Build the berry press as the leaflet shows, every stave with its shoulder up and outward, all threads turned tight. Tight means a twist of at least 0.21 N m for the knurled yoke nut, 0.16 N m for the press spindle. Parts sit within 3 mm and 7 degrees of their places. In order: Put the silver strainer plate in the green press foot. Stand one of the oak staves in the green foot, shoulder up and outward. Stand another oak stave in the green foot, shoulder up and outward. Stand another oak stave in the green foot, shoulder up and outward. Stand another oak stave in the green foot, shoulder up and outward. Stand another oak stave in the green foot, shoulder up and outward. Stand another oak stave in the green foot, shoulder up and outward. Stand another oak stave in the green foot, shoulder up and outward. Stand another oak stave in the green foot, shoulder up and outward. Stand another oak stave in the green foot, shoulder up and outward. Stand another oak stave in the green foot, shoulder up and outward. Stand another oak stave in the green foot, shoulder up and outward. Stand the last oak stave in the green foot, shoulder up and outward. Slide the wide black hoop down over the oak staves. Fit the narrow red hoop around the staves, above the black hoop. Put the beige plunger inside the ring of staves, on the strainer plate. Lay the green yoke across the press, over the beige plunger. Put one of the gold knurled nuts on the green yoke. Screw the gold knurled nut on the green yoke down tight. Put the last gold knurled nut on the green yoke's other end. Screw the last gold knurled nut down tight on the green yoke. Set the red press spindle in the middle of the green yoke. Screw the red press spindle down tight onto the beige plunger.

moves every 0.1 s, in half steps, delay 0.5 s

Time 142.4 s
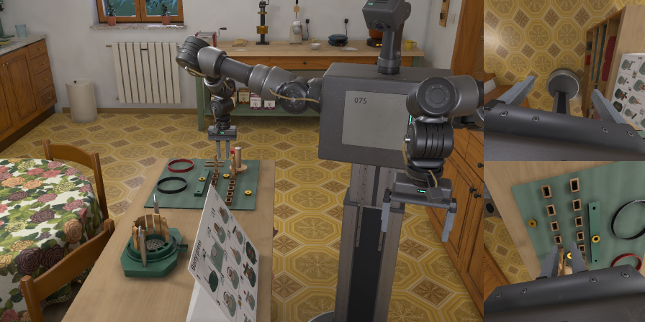C525 R480694678500600500400500503022e457590634 L592641457500600500406500533110e650564471

R518516545500504500500e522558537
R515524535e519532531
R513534526e516520524
R508534515e510514515
R502524506
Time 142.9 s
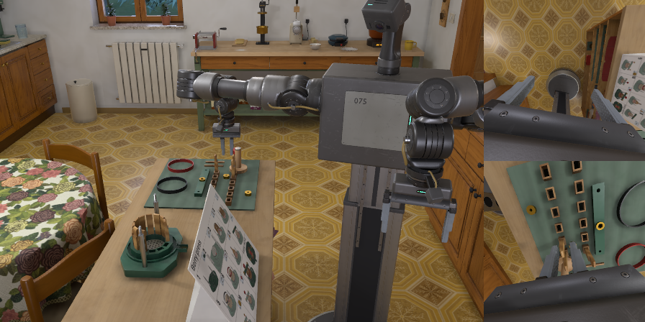C525 R485696688500600500400500506022e458613639 L591641457500600500406500533110e650564471

R500512500
R500506497
hold
hold
hold
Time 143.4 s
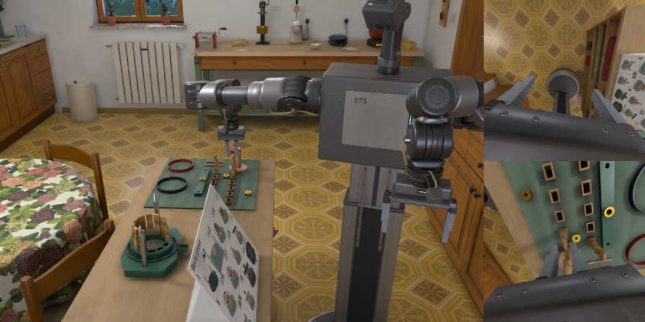C525 R488703696500600500400500507022e462618644 L591641457500600500406500533110e650564471

R501508501
R501518499e502498506
R501530499500502500500e502498506
R500534500e503504503
R500532500e504506504
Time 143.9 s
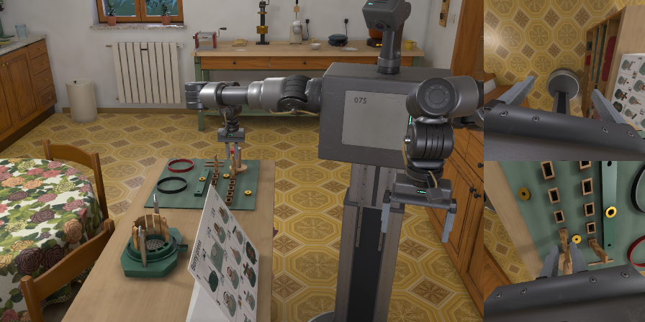C525 R488704695500600500400500507022e462619644 L591641457500600500406500533110e650564471

R500522500
R500510500
hold
hold
R500500500500500500478
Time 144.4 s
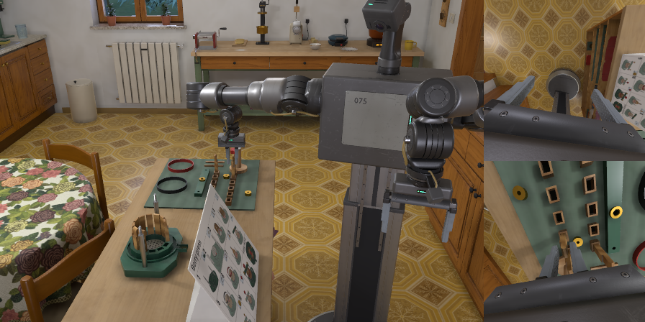C525 R488711695500600500400500508022e463619646 L591641457500600500406500533110e650564471

R500500500
hold
hold
hold
hold
R500498500
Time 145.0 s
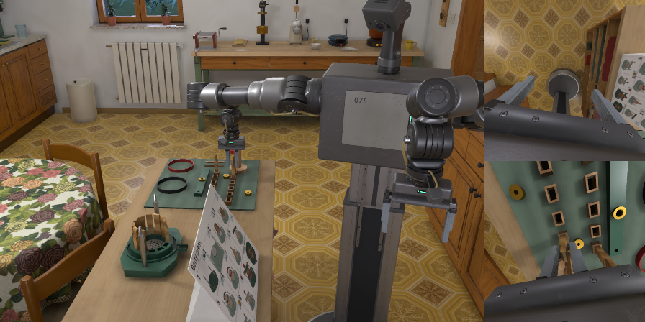C525 R488713695500600500400500508021e463620646 L591641457500600500406500533110e650564471

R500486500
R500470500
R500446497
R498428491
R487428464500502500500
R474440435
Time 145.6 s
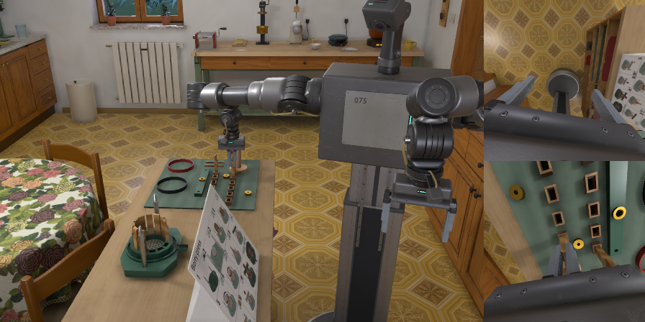C525 R488712695500600500400500508008e463619646 L591641457500600500406500533110e650564471

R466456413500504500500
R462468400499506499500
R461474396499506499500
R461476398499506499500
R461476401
